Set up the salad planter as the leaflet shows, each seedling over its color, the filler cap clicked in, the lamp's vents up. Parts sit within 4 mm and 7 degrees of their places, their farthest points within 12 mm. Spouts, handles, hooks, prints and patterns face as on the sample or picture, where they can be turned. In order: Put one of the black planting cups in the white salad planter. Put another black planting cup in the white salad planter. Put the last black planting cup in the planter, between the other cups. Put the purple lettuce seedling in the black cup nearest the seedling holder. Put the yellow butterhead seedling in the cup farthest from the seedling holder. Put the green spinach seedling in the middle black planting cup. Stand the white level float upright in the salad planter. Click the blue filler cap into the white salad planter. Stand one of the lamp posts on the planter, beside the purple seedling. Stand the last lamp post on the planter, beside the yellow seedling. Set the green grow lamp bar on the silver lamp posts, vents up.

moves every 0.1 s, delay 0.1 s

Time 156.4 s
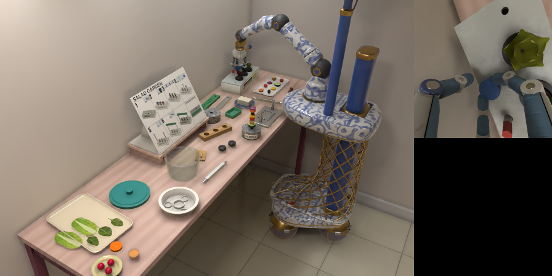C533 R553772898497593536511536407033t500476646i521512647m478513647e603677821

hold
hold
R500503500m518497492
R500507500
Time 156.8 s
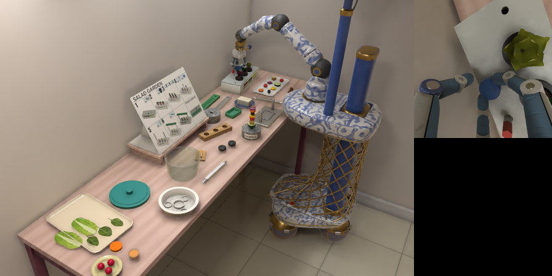C533 R553772898497593536511536407033t500476646i521512647m479513647e603678822

R500509500
R500508500i482498493
hold
R500502500
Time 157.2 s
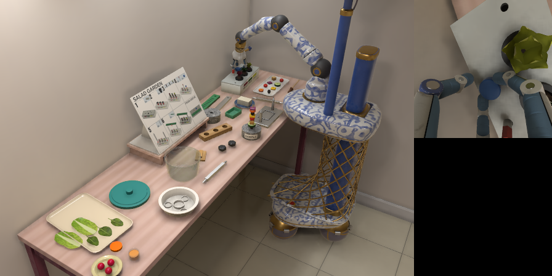C533 R553776898497593536511536407033t500476646i522512647m479512646e602679822

Ri481498492
Rm517497493
R500500500t500496500i484500493m514499494
Rt500492500i489503493m509502495
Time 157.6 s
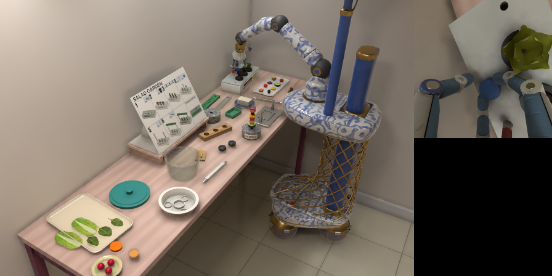C533 R553776898497593536511536407033t500475646i522513647m479512646e602679822

Ri490503494m508503496
Ri491503495m507503496
Ri492503496m506503497
Ri493503498m505503498
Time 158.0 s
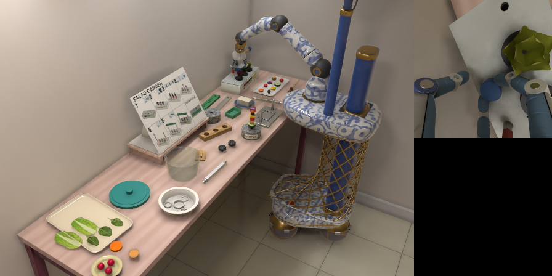C533 R553776899497593536511536407040t500468646i522515644m478514645e602679822

R500498498i494502498m504503499
R500493498i496502499m503503499
R500489497i497502500m502503500
R500487498i498501500m501501500
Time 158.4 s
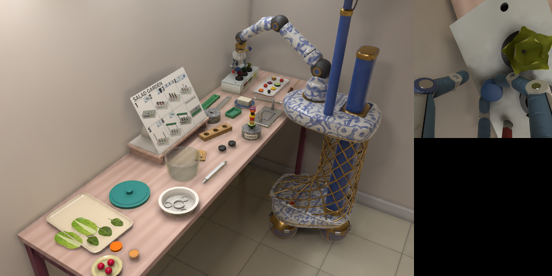C533 R553774898497593536511536407043t500468646i522517644m477517644e603678822

R500488499i499501501m501501501e500495494
R500492500i499501501m501500501e499497495
Ri500501501m500500501e499499498
Ri501500501m500499501
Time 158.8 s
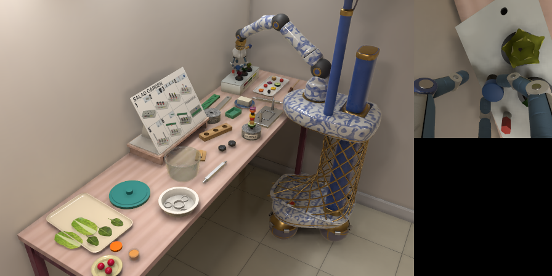C533 R553770898496593536511536407045t500468646i523519645m476519646e603676820

Ri502500501m499499500
Ri503498501m498498500
Ri504498500m497498500
Rm497499500
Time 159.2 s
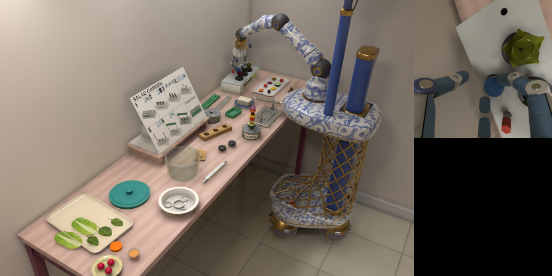C533 R553771898497593536511536407046t500468646i525518647m475517646e603676820

Ri502499500
Rt500504500i496496500m504497500
R500500500499500500500t500510500i491494500m509494500
R500501500498500500500t500511500i490494500m510494500
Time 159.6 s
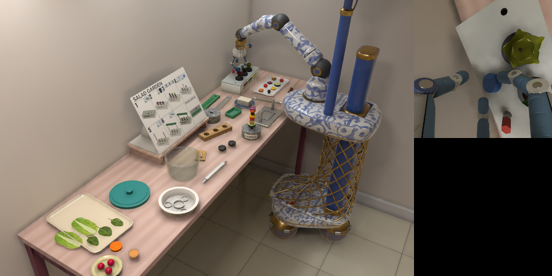C533 R553771898497593536511536407044t500469646i526515646m474515646e603676820

R500501500497500500500t500512500i490494500m510494500
R500501500497500500500t500512500i490494500m510494500
R500501499497500500500t500505499i496498499m504498499
R500501499497500500500t500501498i495498497m504497497
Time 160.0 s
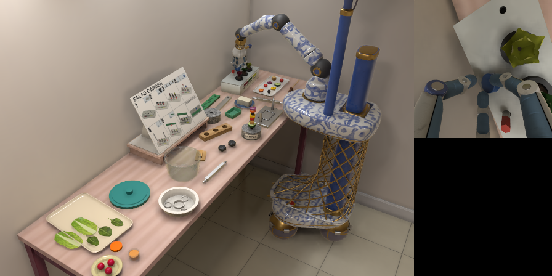C533 R553771897497595532511532406017t500484647i516508647m486508647e604678822

R499501500497500500500i496499496m502499497
R499501500497500500500
R500502500497500500500t500502500i496498499m503499499
R501501500497500499500t500503499i496498499m503498499
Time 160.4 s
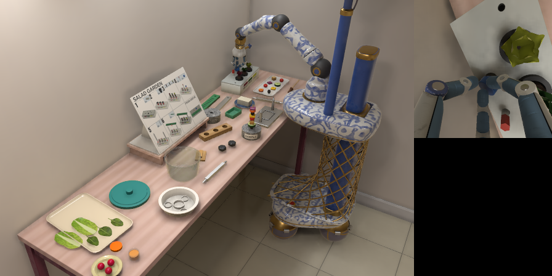C533 R552772897497596528511528405013t500484645i512507644m489506644e604679824

R500501500497500499500t500502500i498499500m502499500
R500503499497500500500
R500506500
R500510500
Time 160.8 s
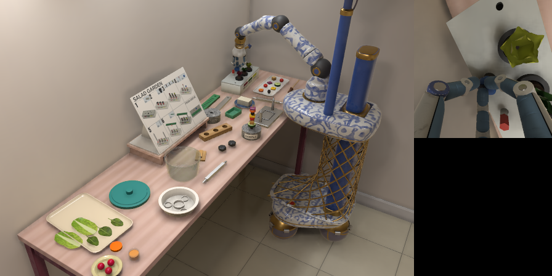C533 R553772897498597524511524404009t500486645i512504644m491505643e604680826

R499512499
R498513499i494501498
R498513499t500502499i491500497m499501501
R498515499i489500497m500501501
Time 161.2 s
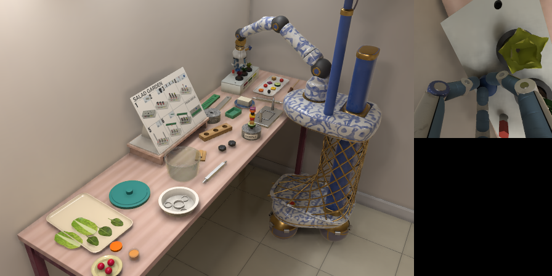C533 R553775897498597524511524404010t500486645i518503645m493502641e604682826

R497518500t500503498i488501496
R497519501t500503498i486502496m501502501
Rt500504498i485502496m501503502
Ri484501496
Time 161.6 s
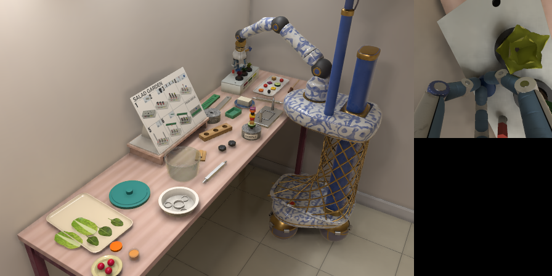C533 R553777897498597525511525404007t500487643i518500643m496499638e603682826

Rt500505498m501502502
Ri482500495m502502502
R497511501i485499495m501502502
R497500501t500498501i491502499m494506505
R497485501499502502500t500491503i500507502m486511508
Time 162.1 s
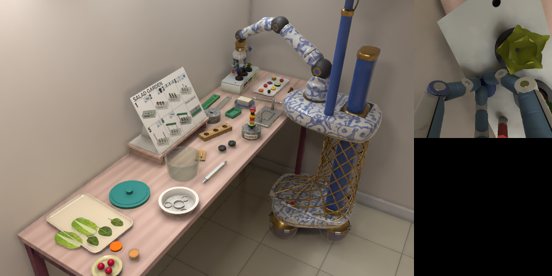C533 R553776897498597525511525404006t500488643i518500643m496500638e603682826

R497465500501507506500t500488504i505509503m483512508
R498450495501514512500t500490503i504510502
R500445487501521518500i504507501
R498454473499525520500
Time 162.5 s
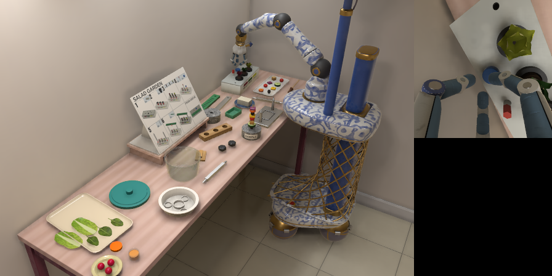C533 R552762896490596526494526404030t500477646i521510647m481511646e610670821

R494473453496526520500i500501500
R491490439493525519500
R490498435491524518500
R491500435489523517500
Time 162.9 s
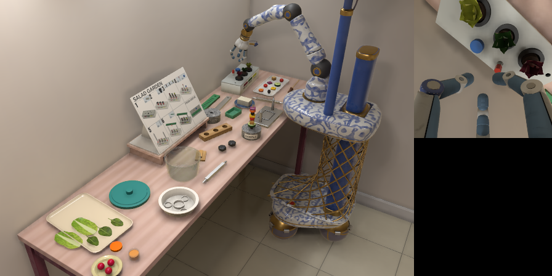C533 R549752876473592527454513412032t500476647i522512647m479512646e618656805

R491500434487522516500
R491500434485522515500
R490500435484522513500
R490501435482521511500
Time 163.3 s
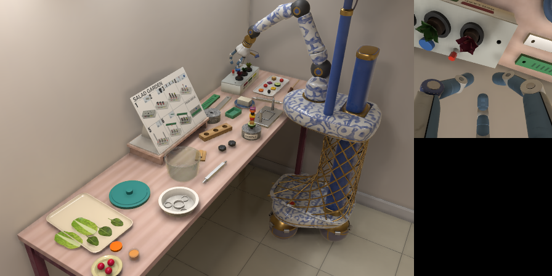C533 R545751848460589522428484432032t500476647i522512647m479512646e625649794

R489500435481521510500e509493477
R490500435480521509500
R489500434479521507500
R489500435478521505500
